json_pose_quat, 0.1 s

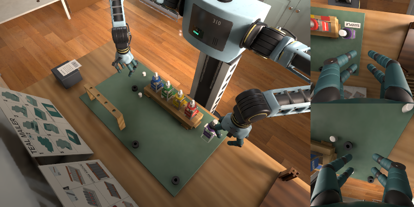R 393 -256 916, 0 -1 -100, 33 -94 0, 44, tips 18 -30 131, 19 30 131, -19 30 131, -19 -30 131. L 401 334 1030, -10 -3 -99, -10 99 -2, 24, tips 18 20 131, 19 -20 131, -19 -20 131, -19 20 131. Base. Camera 793 360 1659, -40 -40 -83, -71 70 1
{"right": {"position": [0.393, -0.256, 0.916], "rotation": [0.003, 0.986, 0.169, -0.003], "gripper": 0.044, "thumb": [0.018, -0.030, 0.131], "index": [0.019, 0.030, 0.131], "middle": [-0.019, 0.030, 0.131], "ring": [-0.019, -0.030, 0.131]}, "left": {"position": [0.401, 0.334, 1.030], "rotation": [0.050, 0.051, -0.997, 0.014], "gripper": 0.024, "thumb": [0.018, 0.020, 0.131], "index": [0.019, -0.020, 0.131], "middle": [-0.019, -0.020, 0.131], "ring": [-0.019, 0.020, 0.131]}, "base": [0.000, 0.000, 0.000]}

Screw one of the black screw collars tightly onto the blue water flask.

{"right": {"position": [0.390, -0.231, 0.891], "rotation": [0.001, 0.921, 0.391, 0.001], "gripper": 0.043}, "left": {"position": [0.409, 0.364, 1.025], "rotation": [0.005, 0.045, -0.999, 0.001]}}
